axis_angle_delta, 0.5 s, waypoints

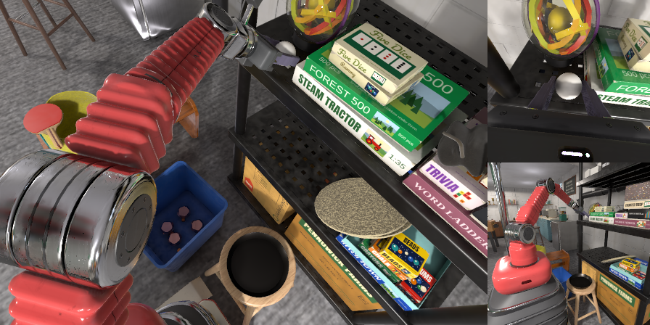R 774 414 1068, 83 0 -56, -1 -100 -1, 59. Camera 289 22 1567, 34 35 -87, 78 -62 6

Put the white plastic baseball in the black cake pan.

position: -14.7 -1.3 -0.7; rotation: -0.66 -0.05 -0.75 0.6; gripper: 5.7
